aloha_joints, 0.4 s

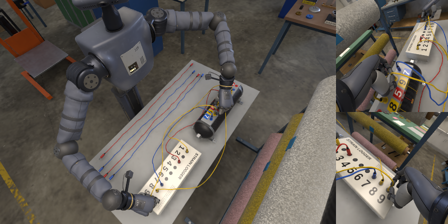R joints 7 52 -7 87 77 -59 -18, 504 -394 99, -8 25 -97, 95 30 0, 0, tips 17 36 106, 19 54 108, 6 43 71, -10 40 63, -21 40 57. L joints 75 53 -91 103 87 -40 9, 516 131 196, -17 -20 -97, -74 67 -1, 0, tips 17 -36 106, 19 -53 108, 7 -43 71, -9 -40 63, -21 -39 56. Torso joints 818. Base. Camera 661 -359 978, -38 37 -85, 78 63 -8
[1.304, 0.922, -1.593, 1.797, 1.526, -0.694, 0.163, 0.00, 0.017, -0.036, 0.106, 0.019, -0.053, 0.108, 0.007, -0.043, 0.071, -0.009, -0.040, 0.063, -0.021, -0.039, 0.056, 0.128, 0.901, -0.121, 1.517, 1.344, -1.025, -0.312, 0.00, 0.017, 0.036, 0.106, 0.019, 0.054, 0.108, 0.006, 0.043, 0.071, -0.010, 0.040, 0.063, -0.021, 0.040, 0.057, 0.818, 0.000, 0.000, 0.000]

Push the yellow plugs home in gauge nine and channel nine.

[1.277, 0.903, -1.602, 1.769, 1.515, -0.675, 0.150, 0.00, 0.019, -0.052, 0.097, 0.022, -0.037, 0.098, 0.007, -0.043, 0.066, -0.010, -0.040, 0.059, -0.021, -0.040, 0.054, 0.140, 0.875, -0.141, 1.476, 1.335, -1.014, -0.340, 0.00, 0.020, 0.053, 0.097, 0.022, 0.038, 0.097, 0.006, 0.043, 0.067, -0.010, 0.040, 0.059, -0.021, 0.040, 0.053, 0.817, 0.000, 0.000, 0.000]
